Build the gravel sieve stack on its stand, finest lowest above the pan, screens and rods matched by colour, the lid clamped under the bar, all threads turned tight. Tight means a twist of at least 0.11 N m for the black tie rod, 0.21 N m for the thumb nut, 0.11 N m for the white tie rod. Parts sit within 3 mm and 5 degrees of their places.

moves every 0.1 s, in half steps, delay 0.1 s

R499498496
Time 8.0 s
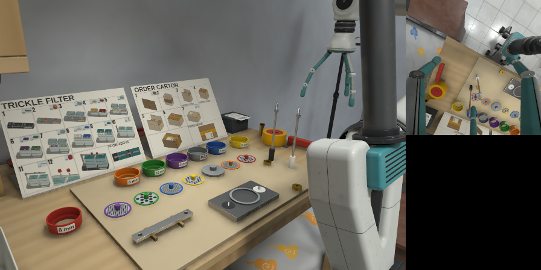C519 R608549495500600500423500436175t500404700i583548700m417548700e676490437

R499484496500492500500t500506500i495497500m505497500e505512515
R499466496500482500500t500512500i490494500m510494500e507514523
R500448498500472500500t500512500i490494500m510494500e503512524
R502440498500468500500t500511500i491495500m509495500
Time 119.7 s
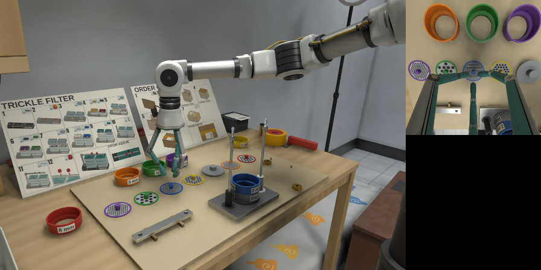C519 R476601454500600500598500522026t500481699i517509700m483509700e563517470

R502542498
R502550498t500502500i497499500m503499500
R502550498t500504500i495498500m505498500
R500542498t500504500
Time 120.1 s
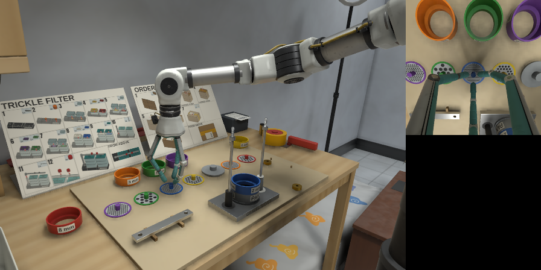C519 R476608454500600500598500522023t500482699i516509699m485509700e563520468

R502526498t500504500i496497500m505497500
Rt500504500i496498500
Rt500504500i497498500
Rt500502499i496498498m504497498
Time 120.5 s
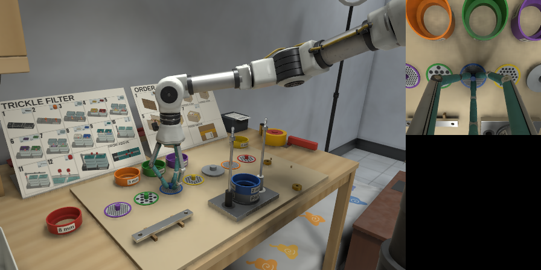C519 R476612454500600500598500522012t500487699i511506700m490506700e563522467

Rt500506498i491495496m509494496
Rt500509496i487492494m514492494
hold
Rt500509497
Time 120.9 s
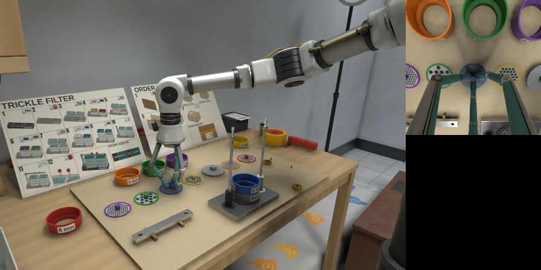C519 R476613454500600500598500522009t500488699i509505699m491505699e563522467

R499486496
R499464496
R515440495
R545420492
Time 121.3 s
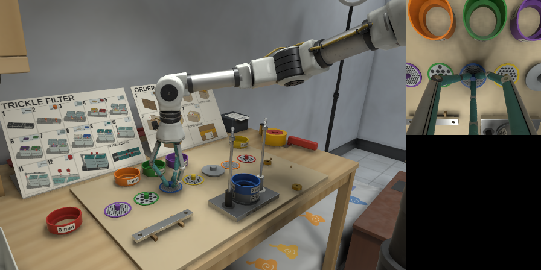C519 R476610454500600500598500522009t500488698i509505699m491505699e563521467

R584420490
R614434487
R634448485
R643460481
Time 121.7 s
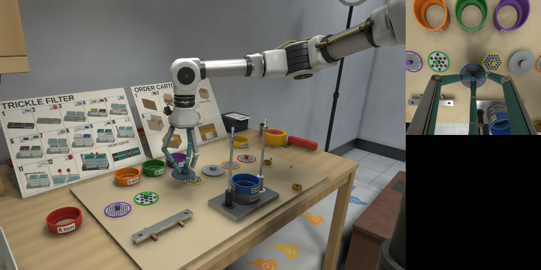C519 R488598453499600500598501521009t500488698i509505699m491505699e572518476

R645462479
R646464476
R639470463
R631482445
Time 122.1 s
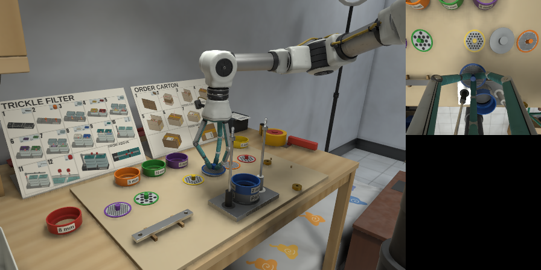C519 R511593450499600500598501521009t500488698i509505699m491505699e591516485

R608494433
R582502433
R554506447
hold
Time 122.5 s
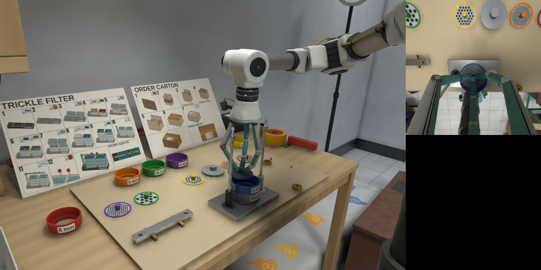C519 R528592440499600500598501522009t500488698i509505699m491505699e602515488

hold
hold
hold
hold
R502506498
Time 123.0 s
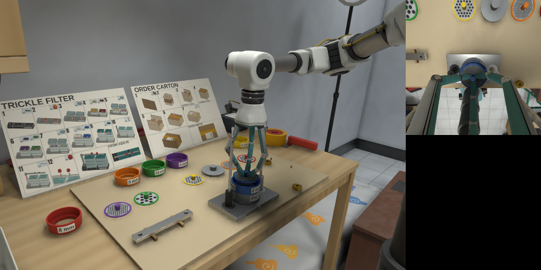C519 R531592438500600500598500521009t500488698i509505699m491505699e603516488

R502516498
R502526498
R502530498
R501530496
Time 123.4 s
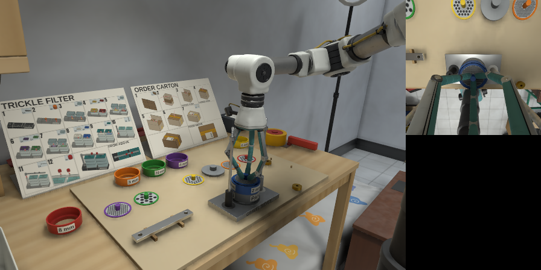C519 R531595438500600500598500521009t500488698i509505699m491505699e604517488

R501528496t500507498i491495497m509494497
Rt500502499i497498499m503498499
Rt500499500i501500500m499500500
Rt500499500i501501500m499501500
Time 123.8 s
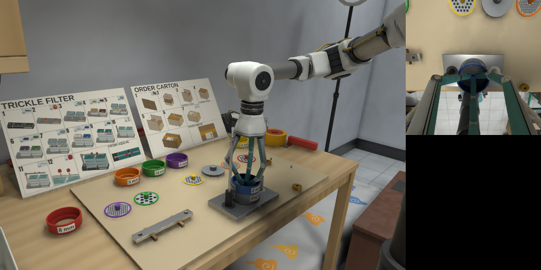C519 R531600438500600500598500521010t500487699i510506699m491505699e604519487

Rt500498500i502501500m499501500
Rt500498500m499501500
hold
Ri502501500m497502500
hold
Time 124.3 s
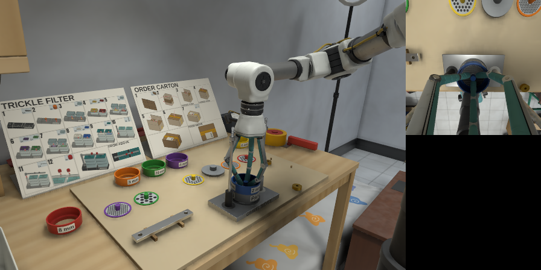C519 R531600438500600500598500522015t500485699i512507699m489507699e604519487

R500486498t500499501i502501500m497501500
R500468498
R488452511t500494500i506504500m494503500
R468446534t500489500i510506500m490506500
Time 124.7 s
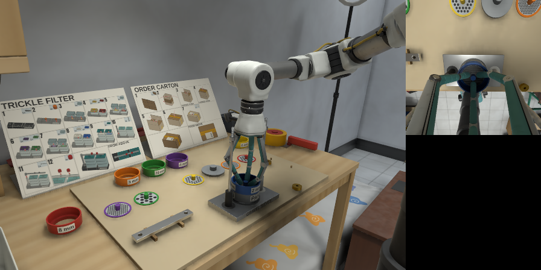C519 R531598438500600500598500521020t500484699i514508699m486508699e604518487

R445454559t500484500i514508500m486508500
R425468580t500483500i515509500m485509500
R414482593t500483500i515509500m485509500
R410490595t500483500i515509500m485509500
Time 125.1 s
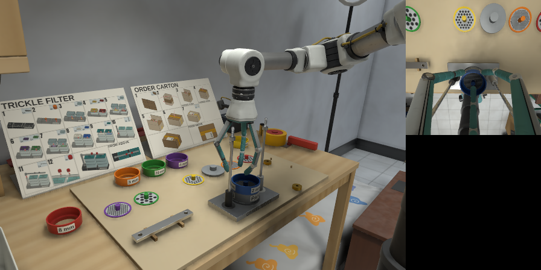C519 R524591445500600500598500522053t500467699i528516699m471516700e601515488

R419494587t500486500i513508500m487507500
R433494570t500491500
R457494546i504502500m496502500
R476496524
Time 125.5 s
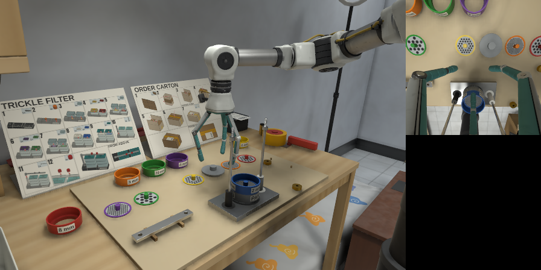C519 R510590460501600499598500521091t500448699i545526699m455526700e595513487

hold
R498498502
hold
hold
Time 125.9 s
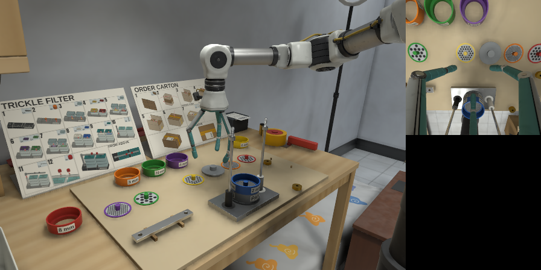C519 R507590464500600500598500522093t500447699i546526699m454526700e593513487

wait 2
B501502504
B505510517
B511522535
B515534551
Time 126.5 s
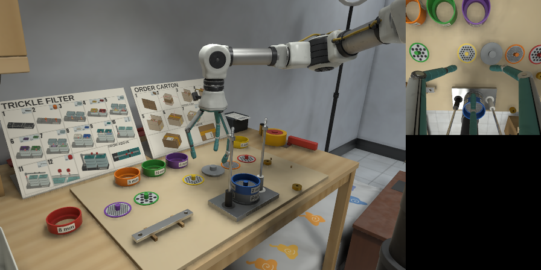C519 R505590462500600499597501523093t500447699i546526699m454526700e589513486

B518541561
B519544566
B519542564
B517536556
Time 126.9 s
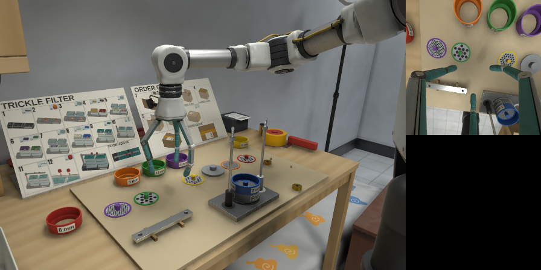C519 R473590434500600500592500539093t500447699i546526699m454526700e552513472

B513526543
B507514526
hold
hold
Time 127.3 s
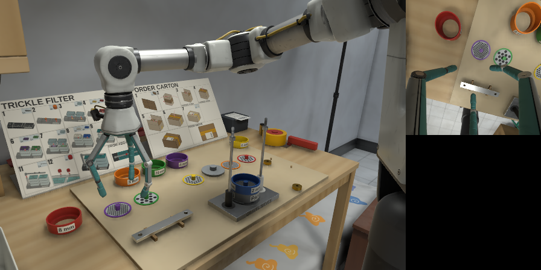C519 R452590408501600501586499551093t500447699i546526699m454526700e528513459

hold
hold
hold
hold
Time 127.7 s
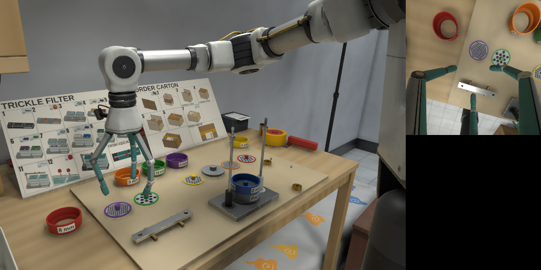C519 R454590412500600499586500551093t500447699i546526699m454526700e529513460

hold
hold
hold
hold
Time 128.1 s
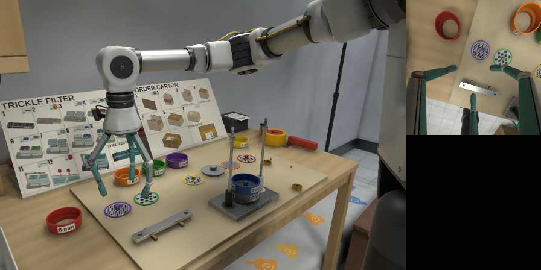C519 R453590410500600500586500551093t500447699i546526699m454526700e528513459

R496502519500504500500
R489506543500508500500
R480512578500514500500
R472516606500518500500
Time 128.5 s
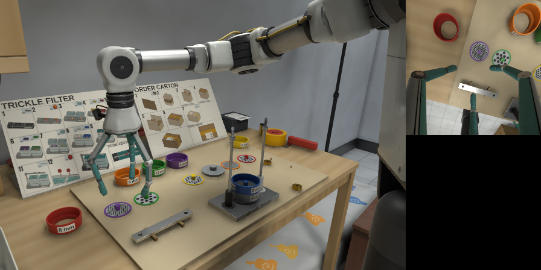C519 R453590412500600500587500549093t500447699i546526699m454526700e528513460

R468518626500520500500
R466520636500522502500
R465520639500524502500
R464522637502524502500
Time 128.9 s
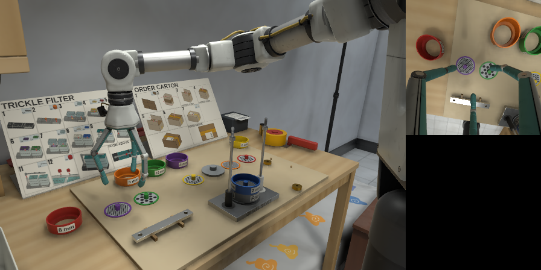C519 R448594431501600499592500540093t500447699i546526699m454526700e531512462

R464522635502524502500
R465520630502522502500
R473516610502518502500
R480510584502514502500
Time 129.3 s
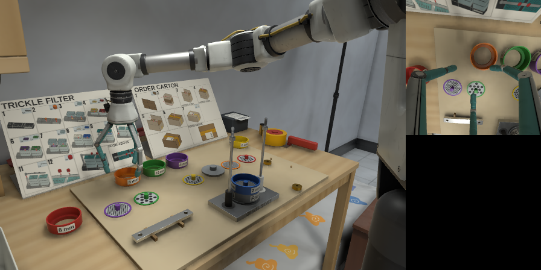C519 R442598453500600499596500527093t500447699i546526699m454526700e530511461

R490506549
hold
R499498506
hold
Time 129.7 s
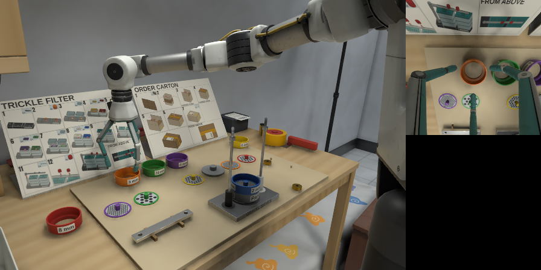C519 R439599465500600500598500522093t500447699i546526699m454526700e528511460

R502496500500502500500
hold
hold
hold
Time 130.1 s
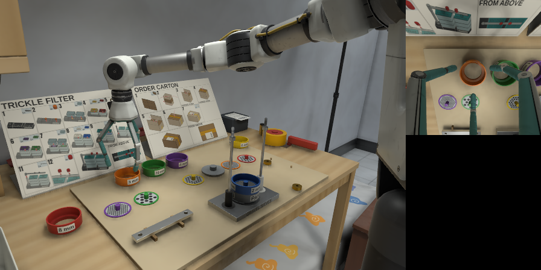C519 R439599465500600500598500521093t500447699i546526699m454526700e528511460

R501510496
R501522496
R503540493
R503550495t500503500i497498500m502499500
R503550495t500505500i496497500m504498500
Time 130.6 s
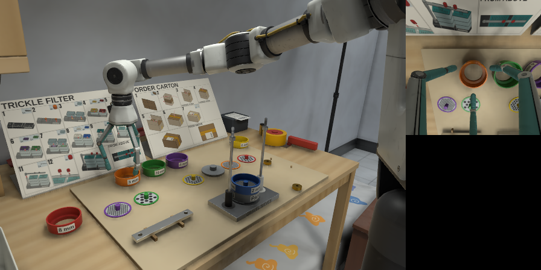C519 R439604465500600500598500521093t500447699i546526699m454526700e527512459

R502540498t500505500i496497500m504498500
R502524498t500505500i496498500m504498500
Rt500501500i499500500m501499500
Rt500509499i488493499m512493499
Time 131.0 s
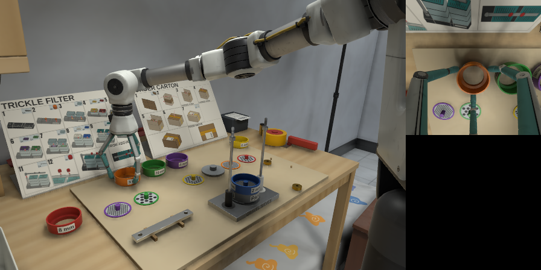C519 R439610465500600500598500521082t500453700i541523699m458524700e526515457

Rt500502500i498499500m502499500
Rt500505499i494497499m506497499
Rt500510499i488493498m513493498
Rt500511499i486492498m515491498
Rt500507500i491495499m509494499
Rt500504500i494497500m506496500
R503492497t500503500i496498500m504497500
R503474497t500502500i497499500m503498500
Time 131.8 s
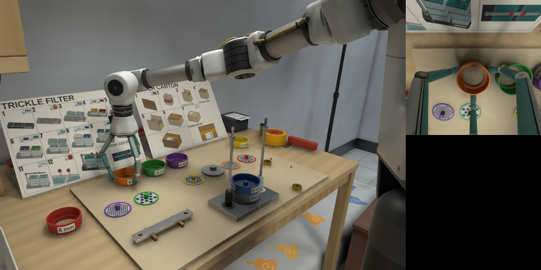C519 R439611465500600500598500521077t500455699i538522699m460523700e526515457

R507450496t500501500i498499500m502498500
R533426491
R564414486m504498499
R602422480t500504499i495497499m506497499
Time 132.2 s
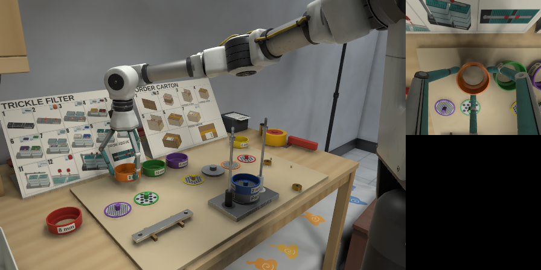C519 R440605464500600500598500521079t500455700i539523700m459523700e528513459

R625436475t500505499i494496499m507496499
R641452471
R645458468t500504500i495497499m505497499
R649464469t500503500i496498499m504497499
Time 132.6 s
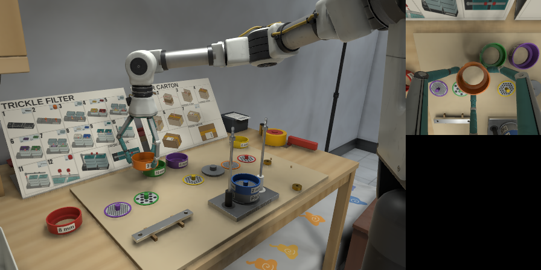C519 R457594461499600500598501521077t500455699i539522699m460523700e546508471

R648468468t500502500
R650476467i497499500m503498500
R648482468t500503500i496498500m505497500
R651490469t500504500i495497500m506497500
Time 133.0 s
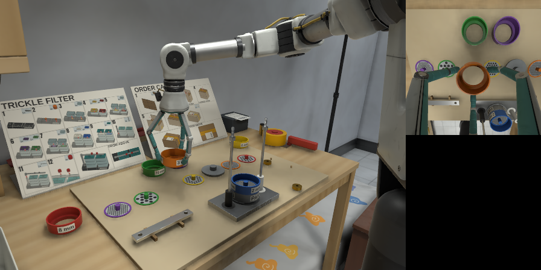C519 R481589457499600500598501521078t500455699i539522699m460523699e567501477

R651496469i494497499m507496499
R650500467
R647502462i495498500m505497500
R638504445t500503500i496498500m504498500
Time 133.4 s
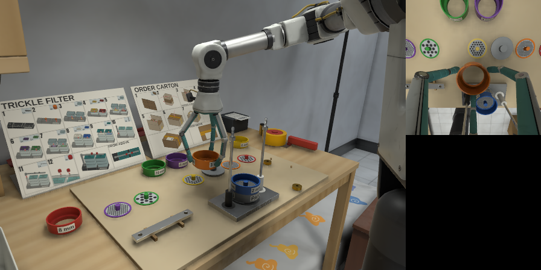C519 R505589452499600500598501521078t500455699i538522699m460523699e586490480

R626506429i497499500
R599508427t500502500m504498500
R572508435
R542506458
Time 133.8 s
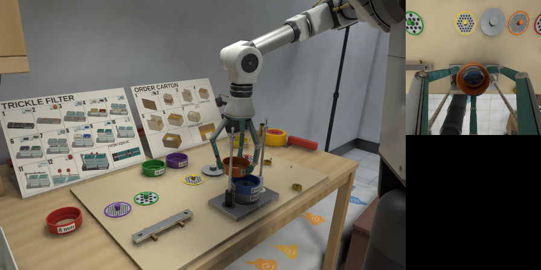C519 R525590443499600500598501521078t500455700i539523699m460523700e598480478

R520502477t500503499i496498499m505497499
hold
hold
Rt500503500i496497500
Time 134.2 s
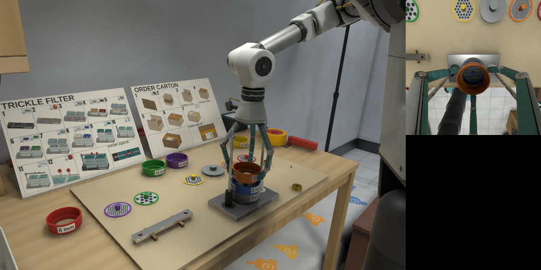C519 R531591438500600500598500521078t500455699i538523699m460523699e599479478

Ri495497500
R502504498t500504500m506496500
R502516498
R502520498t500502500i497499500m503498500
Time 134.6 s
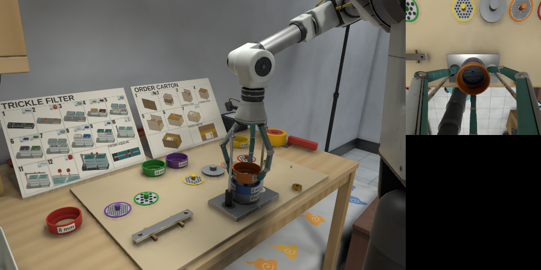C519 R531591438500600500598500521078t500455699i539522699m460523700e599479478

Rt500499500i500500499m500500499
Ri501500500m499501500
R501500496t500498500i502501500m499501500
Rt500498500i502501500m498501500
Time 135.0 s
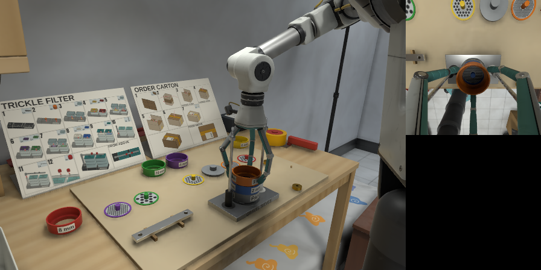C519 R531594438500600500598500521080t500454699i540523699m459524699e598480478

Rt500497500i502502500m498501500
Rt500495500i505503500m496502500
hold
hold
hold
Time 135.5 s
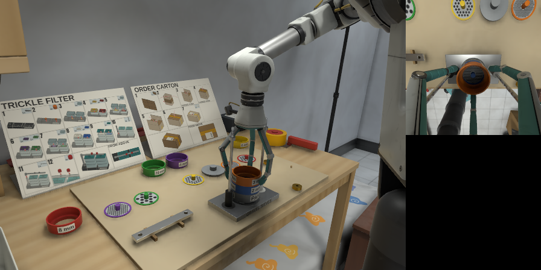C519 R531594438500600500598500521090t500448699i544526699m455526700e598480478

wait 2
R502478498
R498458500t500503500i497498500m502499500
R481440518t500509500i493496500m507496500
R464438541t500512500i489494500m510494500
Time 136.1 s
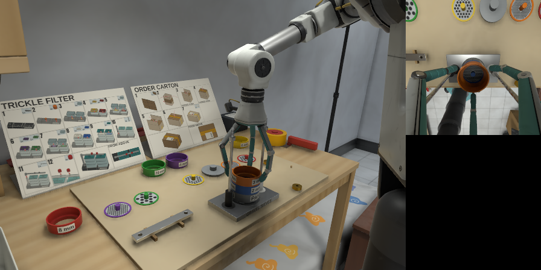C519 R530590438500600500598500521089t500450699i544525699m456526700e599479478

R448456573t500512500i490494500m510494500
R443482594t500512500i490494500m510494500
R457508614t500512500i490494500m511494500
R478526624t500512500i490494500m511494500
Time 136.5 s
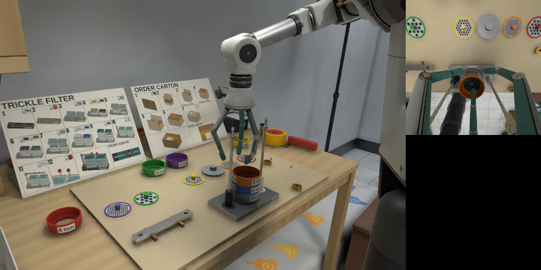C519 R523584450500600499598500521058t500466699i531518699m468518700e600478478

R500536629t500512500i490494500m511494500
R512542628t500501500i499500500m501499500
R518544629t500509498i488493497m512493497
R520546629t500502500i498499500m502499500
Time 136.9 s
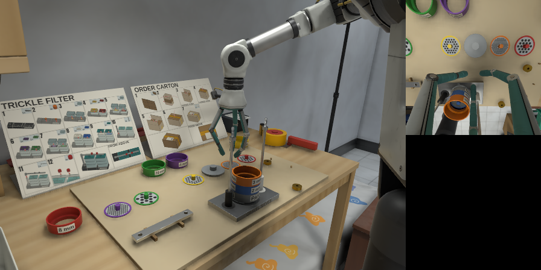C519 R522590471500600499598500521037t500476699i522513699m478513700e601477478

R520546627t500504501i497498501m504498501
R520544620t500505499i494496499m507496498
R518536601t500518494i477487491m523487491
R512526575t500499500i500500501m499501500
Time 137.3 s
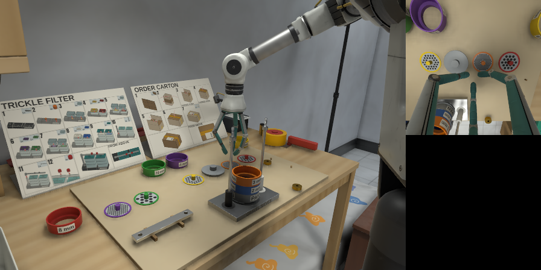C519 R525598491500600499598500521018t500484698i514508698m488507698e600478478

R507514543i508505503
hold
hold
hold
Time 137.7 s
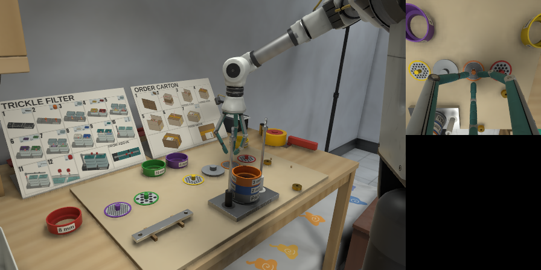C519 R526601499500600499598500521025t500481699i516509699m484510699e599480478

R502498498
hold
R502504498
R502514498
R501530496
R501546496
